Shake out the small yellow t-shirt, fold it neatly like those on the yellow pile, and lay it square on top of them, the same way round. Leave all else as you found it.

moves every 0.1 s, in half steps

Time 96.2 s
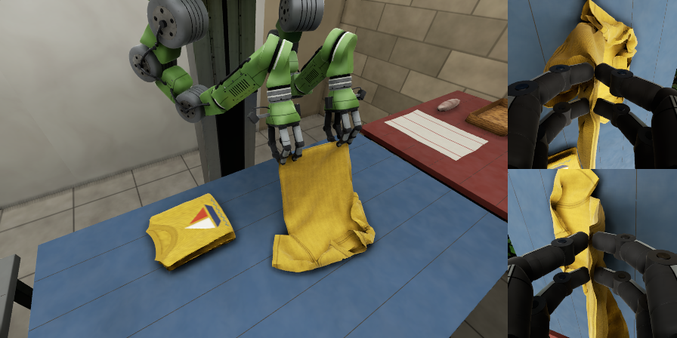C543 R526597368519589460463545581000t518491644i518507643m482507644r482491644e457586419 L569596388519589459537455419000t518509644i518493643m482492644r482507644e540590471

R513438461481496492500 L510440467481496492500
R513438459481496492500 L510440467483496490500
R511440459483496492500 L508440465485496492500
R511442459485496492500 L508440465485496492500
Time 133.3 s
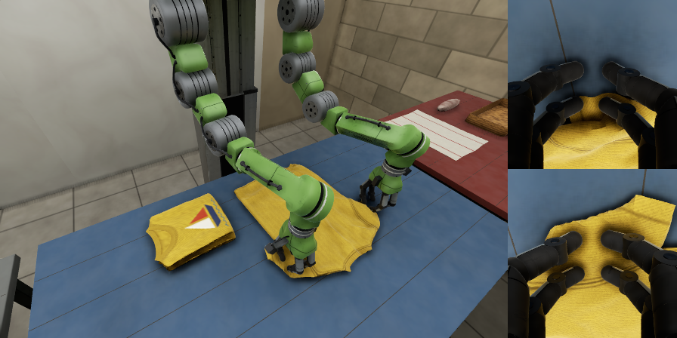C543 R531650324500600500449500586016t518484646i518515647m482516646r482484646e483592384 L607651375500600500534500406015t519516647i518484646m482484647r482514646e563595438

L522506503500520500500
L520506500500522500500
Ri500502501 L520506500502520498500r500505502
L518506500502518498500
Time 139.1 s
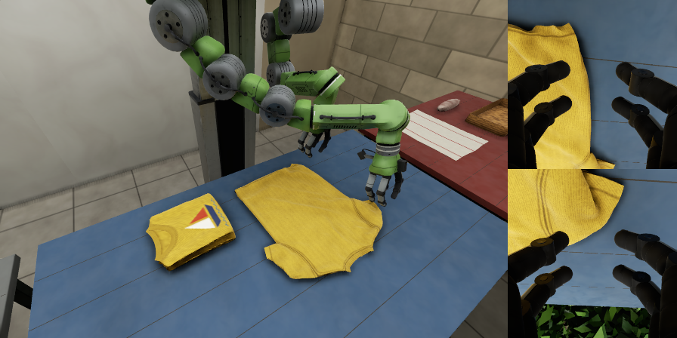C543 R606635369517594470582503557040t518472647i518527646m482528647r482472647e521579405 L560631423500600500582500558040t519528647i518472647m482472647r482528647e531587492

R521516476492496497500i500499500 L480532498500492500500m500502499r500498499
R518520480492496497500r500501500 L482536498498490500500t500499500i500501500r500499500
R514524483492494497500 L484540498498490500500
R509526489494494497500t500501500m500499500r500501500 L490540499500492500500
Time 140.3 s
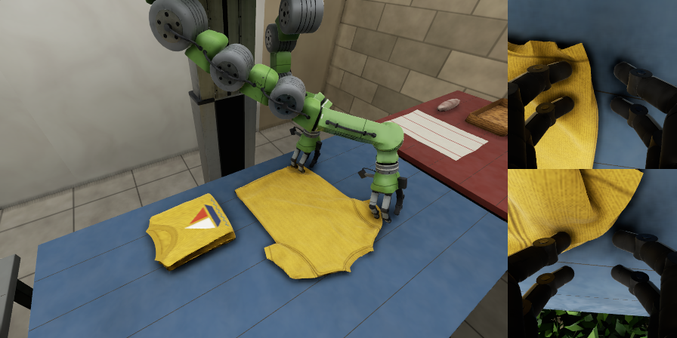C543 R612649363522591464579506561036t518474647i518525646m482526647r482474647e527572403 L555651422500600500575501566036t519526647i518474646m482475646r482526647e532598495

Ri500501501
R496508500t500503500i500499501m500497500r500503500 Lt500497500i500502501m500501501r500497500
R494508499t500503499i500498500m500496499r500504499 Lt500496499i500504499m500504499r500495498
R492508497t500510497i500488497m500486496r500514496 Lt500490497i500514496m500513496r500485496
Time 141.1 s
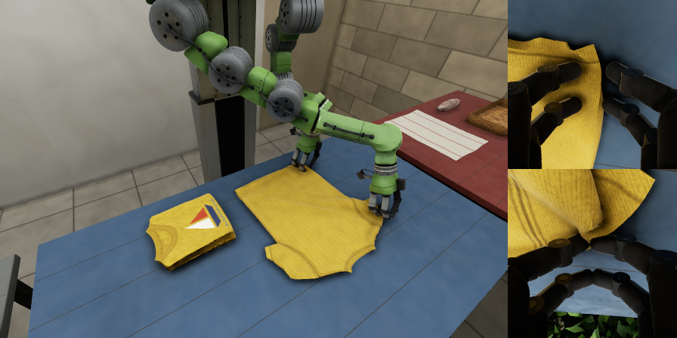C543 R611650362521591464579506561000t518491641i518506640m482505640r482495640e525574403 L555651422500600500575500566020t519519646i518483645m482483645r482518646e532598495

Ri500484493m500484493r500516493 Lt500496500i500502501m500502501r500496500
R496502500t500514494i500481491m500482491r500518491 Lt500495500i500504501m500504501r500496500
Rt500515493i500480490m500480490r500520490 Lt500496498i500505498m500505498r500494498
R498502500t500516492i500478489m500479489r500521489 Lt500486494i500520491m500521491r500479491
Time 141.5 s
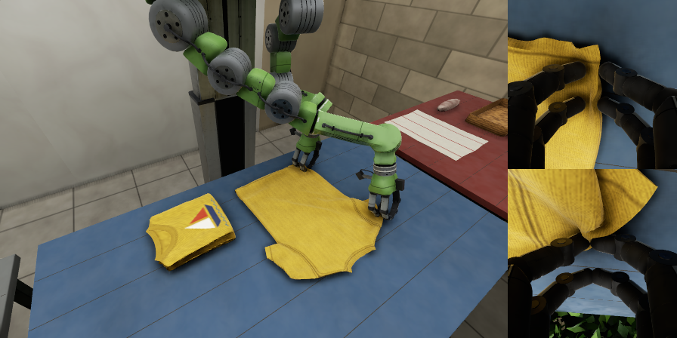C543 R610649362521591464579506561000t518491643i518506642m482505642r482495642e524575403 L555651422500600500575500566008t519512645i518488645m482488645r482511646e532598495

Rt500518491i500477487m500477487r500522487 Lt500476488i500533481m500534481r500466480
Ri500476486m500476486r500524486 Lt500476486i500533478m500534478r500466477
Rt500520490i500475485m500475485r500525485 Li500533478
Rt500520489m500475484 Lt500477486
Rt500521489i500473484m500474484r500527484
Rt500522488i500472483m500473483r500527483
Ri500471482m500472482r500528482
Rt500523487i500470481m500471481r500529481
R498502500t500523486i500469480m500470480
Rt500524486r500530480
Ri500468479m500469479
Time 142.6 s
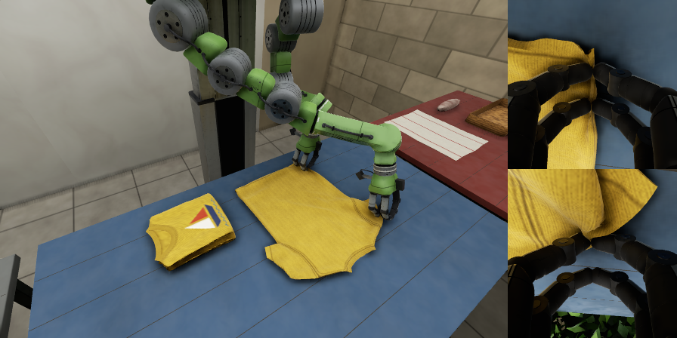C543 R610649362521591464579506561000t518492644i518507643m482504643r482495643e524575403 L555651423500600500575500566000t519507644i518492643m482492644r482507644e532598495

Rr500531479
R498498500 L498500500
R498488500t500524485 L498494500
R496478498502500500500 L496488500
R493472495 L494486497500502500500
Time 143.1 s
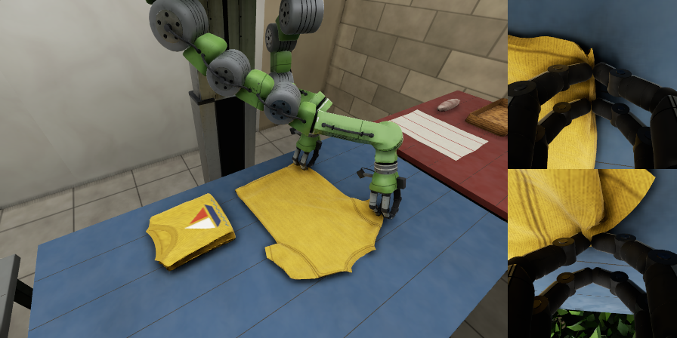C543 R610647362521591464579506561000t518492644i518507643m482504643r482495643e523576403 L555650423500600500575500566000t519507644i518492643m482492643r482507644e532597495

R489470493502502500500 L493484495
R485468490504502502500 L491482495500502500500
R480466486 L489482495500502500500
R474468481502502502500 L487484492500504500500
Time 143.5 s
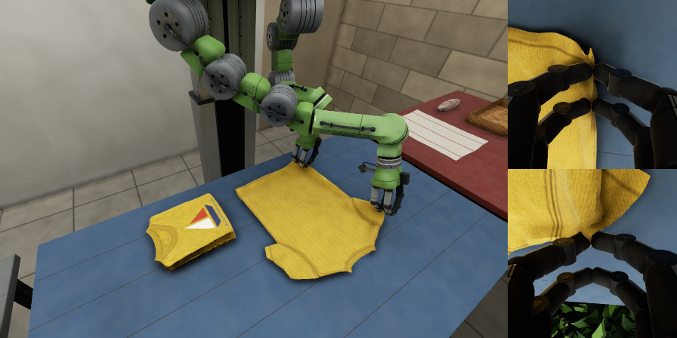C543 R607640359520592466579505561000t518492644i518507643m482504643r482495643e520578402 L553646421500600500576500565000t519507644i518492643m482492643r482507644e533596495

R468470478504502500500 L481482488
R465472476504502500500 L479484488500502500500
R459478471504502502500 L478486485500502500500
R455480469 L476488485500504500500
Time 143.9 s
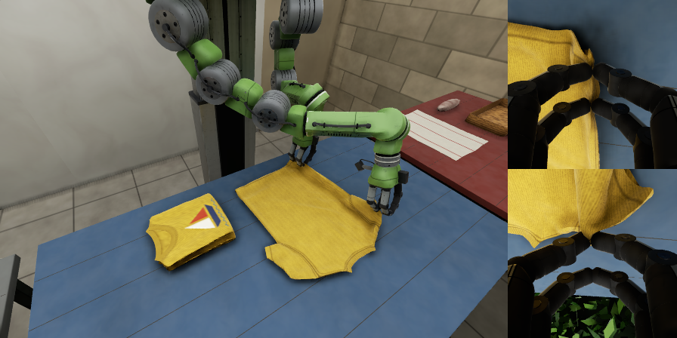C543 R600634354519593468580504560000t518492644i518507643m482504643r482495643e515581399 L549642419500600500577500563000t519507644i518492643m482492643r482507644e535594493

R454486466504502502500 L474492485
R452494466504502502500 L472494483500502500500
R452498466504502502500 L472498481500504500500
R452506466504502502500 L472502483
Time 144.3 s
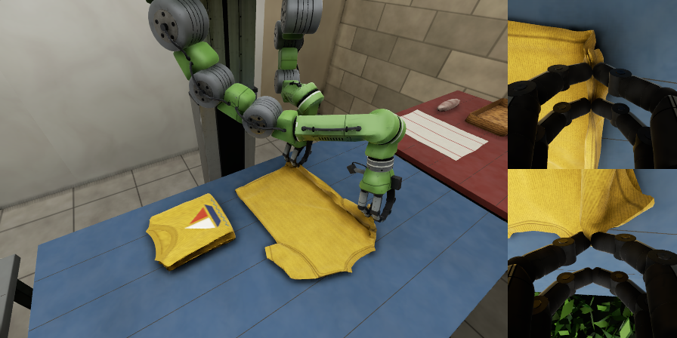C543 R589631347518594471581503559000t518492644i518507643m482504643r482495643e509584396 L544640415500600500579500561000t519507644i518492643m482492643r482507644e538594490

R453510468 L474504483500504500500
R455516471502502502500 L476508485
R461522473504502502500 L477512487500502500500
R467526476504502502500 L481514490500502502500
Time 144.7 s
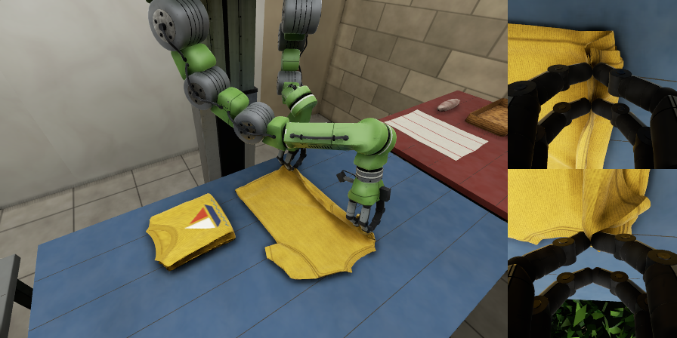C543 R580634340516595473581503558000t518492644i518507643m482504643r482495643e503588394 L539642411500600500580499560000t519507644i518492643m482492643r482507644e540594487

R470530480504502502500 L483516490500504502500
R476532483 L487518492
R481532488502502500500 L489518493498502500500
R485532492502502500500 L493516495498502500500
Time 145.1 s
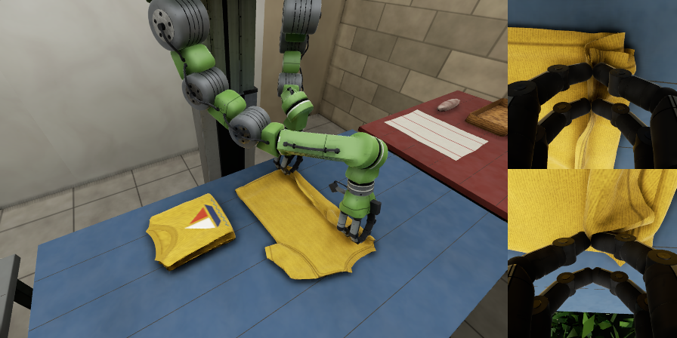C543 R575640337515596474582503557000t518492644i518507643m482504643r482495643e500590392 L536645410500600500581500558000t519507644i518492643m482492643r482507644e540596485

R489530495502502500500 L494516497
R492530497 L496516500500502500500
R496522498502500500500 L498514502
R498512500
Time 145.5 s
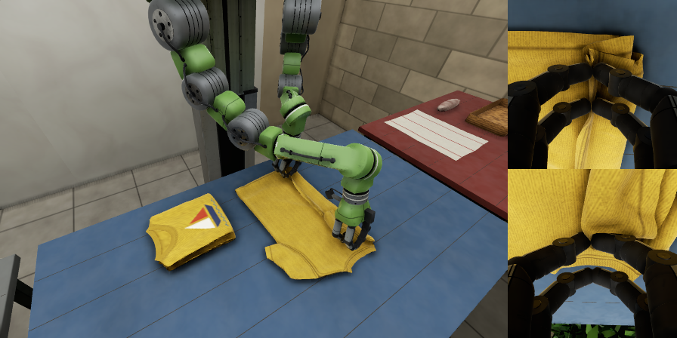C543 R573646336514596476582502556000t518492644i518507643m482504643r482495643e499591392 L535648409500600500582500557000t519507644i518492643m482492643r482507644e540597485

R500504502 L498504500
hold
hold
hold
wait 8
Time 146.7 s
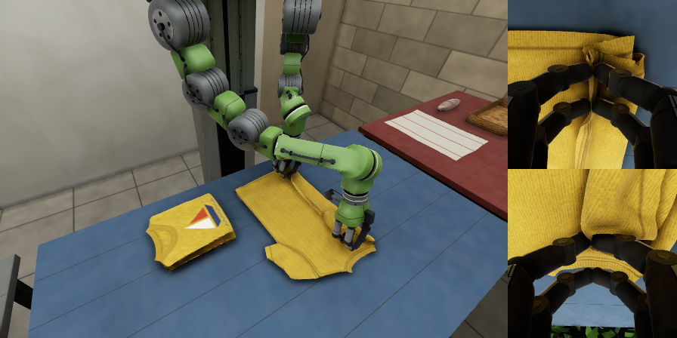C543 R573647336514596476582502557000t518492644i518507643m482504643r482495643e500591392 L535648409500600500582500557000t519507644i518492643m482492643r482507644e540597485

R496502500t500521488i500472483m500473483r500527483 L498500500t500480489i500530482m500530482r500470481
R494500497t500509495i500486494m500488494r500512494 L494500497t500492496i500515493m500515493r500486493
R492500497t500493501i500507502m500509502r500491502 L492500497t500508502i500494502m500494502r500507502
R492500497t500493502i500509504m500511504r500490504 L492500497t500508503i500492503m500492503r500509503
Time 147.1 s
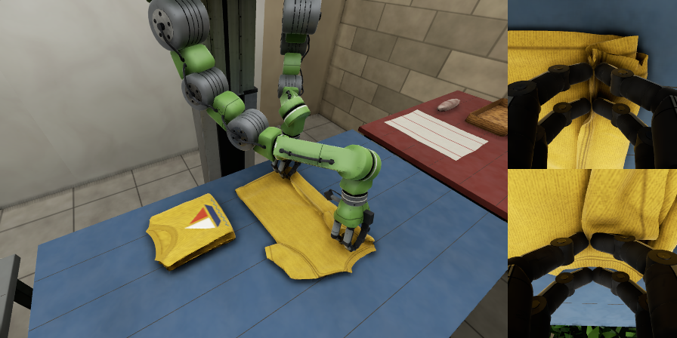C543 R572647335514596476582502557004t518489645i518508644m482508644r482492644e499591392 L534648408500600500582500557004t519511645i518491644m482491644r482509645e540597484

Rt500487502i500517504m500515503r500486503 Lt500514503i500485503m500485503r500516503
Rt500491501i500512502 Lt500509501i500489502m500489502r500511502
Ri500506501 Lt500505500i500494500m500494500r500506500
Rt500499500i500501500 Lm500499500r500501500
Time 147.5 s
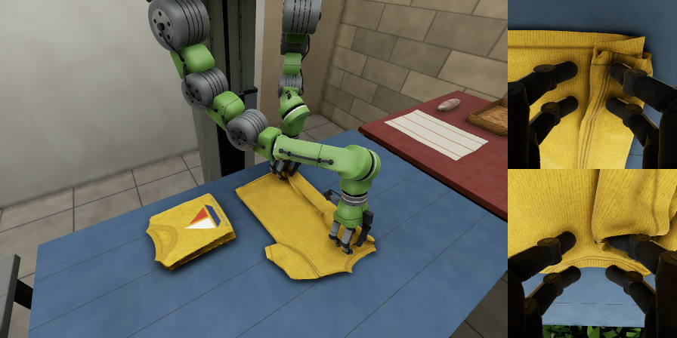C543 R572647335514596476582502557027t518478646i518521647m482521646r482480646e499591392 L534648408500600500582500557027t519522647i518479646m482479647r482521647e541597484

hold
Rt500501500 Lt500499500
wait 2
R500490498t500499500i500501500r500499500 L500496502t500501500
R503478494m500501500 L500488502m500499500r500501500
R503470492r500499500 L498484500
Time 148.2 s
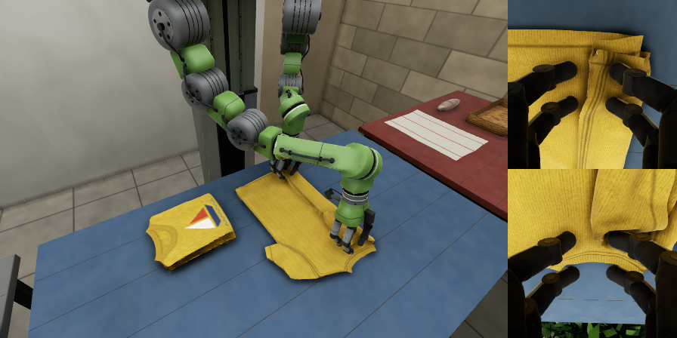C543 R572644334514596476582502557027t518478646i518521647m482521646r482479646e499591391 L534646408500600500582500557027t519521647i518479646m482479647r482521647e541596484

R503470494t500499500i500501500m500501500r500498500 L498482502t500501500i500499501
R502470496m500501500r500499500 L498480502
R500470498t500499500i500501500m500501500r500498500 L500482502t500501500i500499500m500499500r500501500
R498472500i500501500m500501500r500499500 L500482500
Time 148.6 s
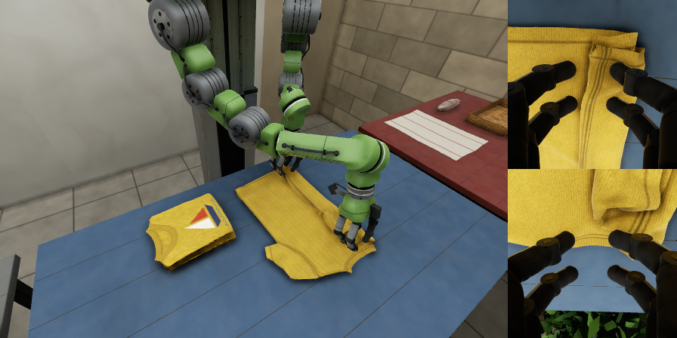C543 R573638333514596476582502557029t518477646i518522647m482522647r482477646e500588390 L534642408500600500582500557029t519522647i518478647m482478647r482522647e540594483

R494478503502500502500t500499500i500501500m500501500r500499500 L500484500i500499500m500499500
R481480508504500504500i500501500m500501500 L498486500i500499500
R464480512506500505500t500499500i500501500m500502500r500499500 L500486500
R443482520506500503500i500501500m500501500 L500488502498500498500
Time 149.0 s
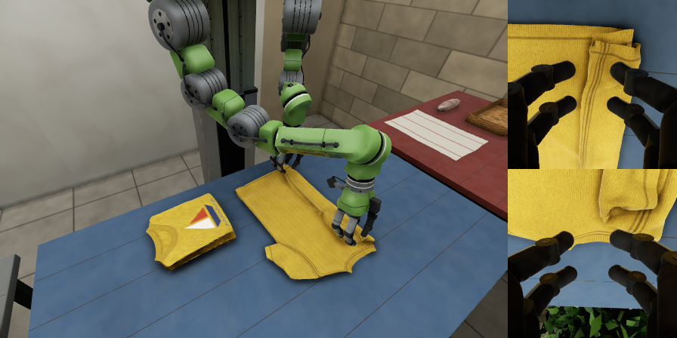C543 R569633335512597478582502557031t518476646i518523647m482524647r482477646e499588390 L534638408500600500582500557030t519523647i518477647m482477647r482523647e540593483

R429482526508500503500t500499500i500502500m500501500r500499500 L500488500t500501500i500499500m500499500r500501500
R416484533507500505500t500499500i500501500m500501500r500499500 L502488498
R407486536507500505500t500498500i500501500r500498500 L506488499498500500500
R405490539507500505500t500499500m500501500r500499500 L506488497
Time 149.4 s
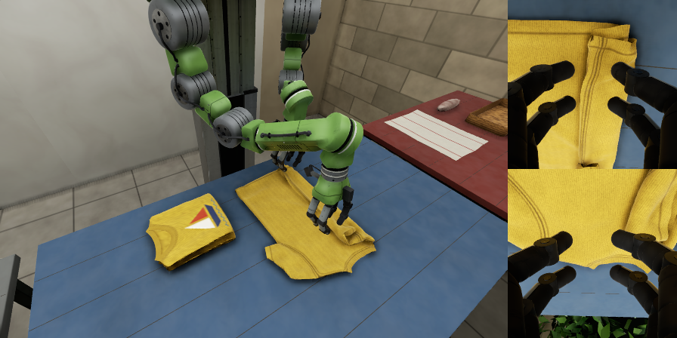C543 R554629340511598483582501557034t518475646i518525647m482525647r482475646e487592396 L535636408501600499582500557031t519524647i518476647m482476647r482524647e540592483

R405492541507500507500t500499500i500501500m500501500r500499500 L506488497498500498500t500501500i500499500m500499500r500501500
R411496542507500507500 L508490497498500498500
R417500543507502507500 L511490495
R425502544507500507500 L513492493498500498500
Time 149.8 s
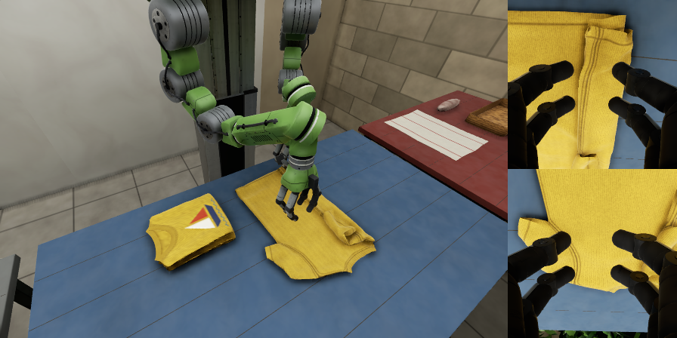C543 R533627350508599488582501557036t518474646i518526647m482526647r482474647e474594404 L537633407501600498582500557033t519525647i518475647m482475647r482524647e540591482

R429504544507500505500 L513492493
R432504545507500505500 L513494493
R432504547507500505500 L513494493498500500500
R434506547507500505500 L515496494496500498500
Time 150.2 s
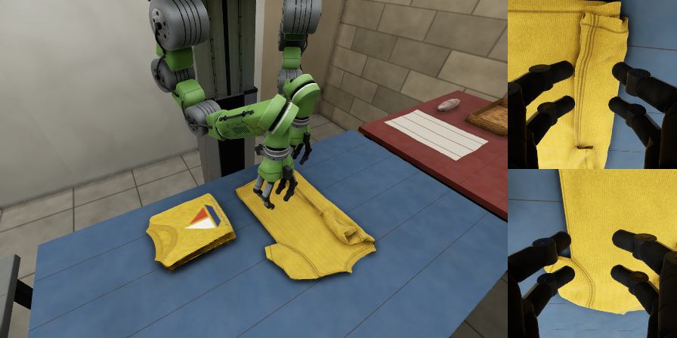C543 R518627360505600492582500557036t518474646i518526647m482526647r482474647e463594413 L540631405502600497582500557033t519525647i518475647m482475647r482524647e540591481

R438508547505500507500 L515496494t500501500i500499500m500499500r500501500
R442508548505500507500 L513498493
R444508548506500505500 L513498493
R446510546506500505500 L513498493498500500500
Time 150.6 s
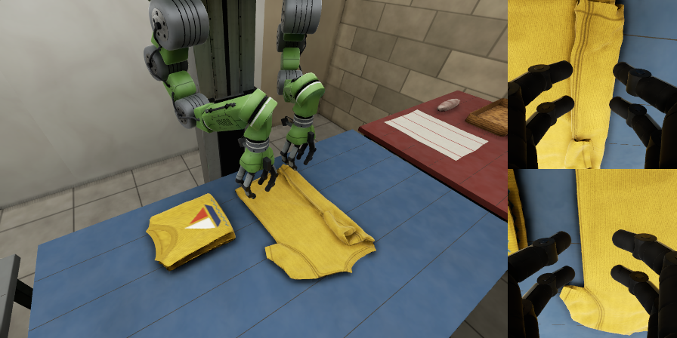C543 R505628370503600496582500557036t518474646i518526647m482526647r482474647e452593423 L543630403503600495582500557035t519525647i518475647m482475647r482525647e539591479

R451510545506500505500 L513500493
R457510541506500503500e461476540 L513502493498500498500e500504496
R464510536506500503500 L513502493e499510492
R477508522 Le500508496
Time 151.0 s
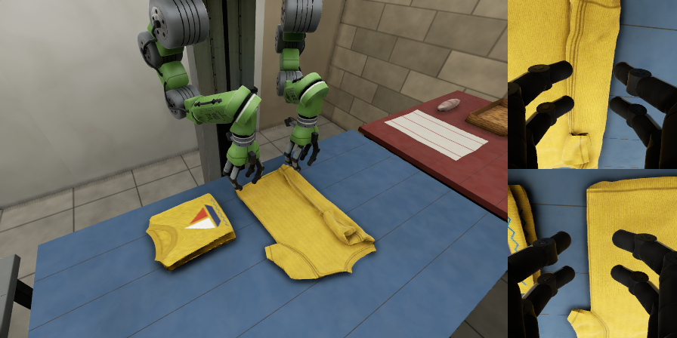C543 R497629378501600499582500557036t518474646i518526647m482526647r482474647e444590431 L545630402503600494582500557035t519525647i518475647m482475647r482525647e539592478

hold
hold
hold
hold
